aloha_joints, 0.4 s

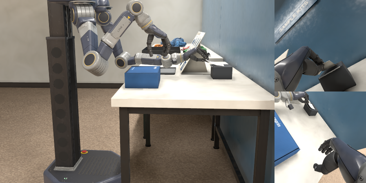R joints 57 47 -43 114 55 -103 -5, 450 -262 963, 0 0 -100, 90 43 0, 46, tips 15 16 124, 21 77 125, 4 78 125, -12 78 121, -27 81 109. L joints 19 28 -40 66 -111 -21 128, 718 152 893, 90 -1 -44, -44 0 -90, 0, tips 14 -42 124, 21 -51 126, 4 -54 125, -12 -45 120, -27 -49 109. Torso joints 527. Base. Camera 529 -1684 1090, -12 97 -21, 99 12 -1
[0.335, 0.486, -0.705, 1.149, -1.943, -0.371, 2.230, 0.00, 0.014, -0.042, 0.124, 0.021, -0.051, 0.126, 0.004, -0.054, 0.125, -0.012, -0.045, 0.120, -0.027, -0.049, 0.109, 1.001, 0.823, -0.743, 1.984, 0.964, -1.800, -0.087, 0.48, 0.015, 0.016, 0.124, 0.021, 0.077, 0.125, 0.004, 0.078, 0.125, -0.012, 0.078, 0.121, -0.027, 0.081, 0.109, 0.527, 0.000, 0.000, 0.000]

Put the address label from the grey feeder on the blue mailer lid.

[0.228, 0.384, -0.463, 1.393, -1.544, -0.224, 1.677, 0.00, 0.017, -0.062, 0.115, 0.020, -0.037, 0.120, 0.004, -0.049, 0.123, -0.012, -0.046, 0.121, -0.027, -0.049, 0.109, 1.001, 0.823, -0.743, 1.983, 0.964, -1.799, -0.087, 0.49, 0.015, 0.017, 0.124, 0.021, 0.077, 0.125, 0.004, 0.078, 0.126, -0.012, 0.079, 0.121, -0.027, 0.080, 0.109, 0.527, 0.000, 0.000, 0.000]
